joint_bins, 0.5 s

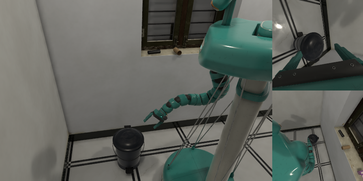R joints -30 -8 13 32 25 -19 89, 424 54 514, 47 53 -71, 48 52 71, 110. Torso joints 498. Camera -69 1003 1457, 47 -71 -52, -83 -56 1

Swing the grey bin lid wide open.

128 128 127 128 127 128 126 255 93
